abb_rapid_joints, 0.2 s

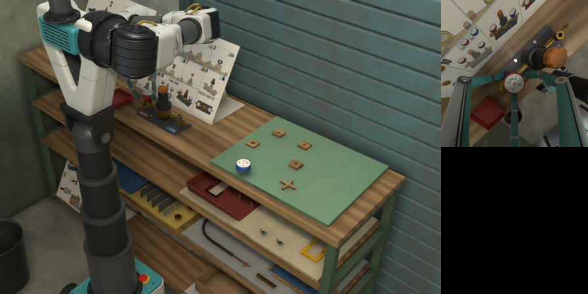R joints 79 -11 -105 85 81 -85 -95, 429 218 929, -1 -14 -99, -97 -24 4, 56, tips 0 -34 200, 30 17 200, -29 17 200. Torso joints 496. Base. Camera -761 -1120 1971, 62 52 -59, 64 -77 1
MoveAbsJ [78.7,-11.2,-104.5,84.9,81.2,-84.9,-95.4], vmax, fine, tool0;
g_MoveTo 55.9;
Set_thumb [0.0,-34.3,199.9];
Set_index [30.1,17.1,199.7];
Set_middle [-29.5,17.2,200.0];
Set_torso [496.3];
Set_base [0.0,0.0,0.0];

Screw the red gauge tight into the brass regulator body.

MoveAbsJ [79.3,-11.3,-105.0,84.8,81.9,-84.4,-98.2], vmax, fine, tool0;
g_MoveTo 55.8;
Set_thumb [0.0,-34.3,200.0];
Set_index [29.5,17.6,199.0];
Set_middle [-28.9,16.7,200.1];
Set_base [-0.1,0.1,0.0];
